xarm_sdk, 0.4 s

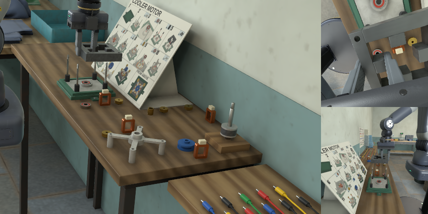R 403 159 979, -2 -1 -100, 100 -3 -2, 33. Camera -128 -1303 1442, 45 81 -37, 89 -44 10
arm.set_servo_cartesian([403.1, 159.4, 978.7, -178.8, 0.3, 88.1])
arm.set_gripper_position(254)

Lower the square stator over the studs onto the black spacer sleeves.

arm.set_servo_cartesian([401.1, 241.5, 967.6, -179.9, -0.3, 90.6])
arm.set_gripper_position(0)
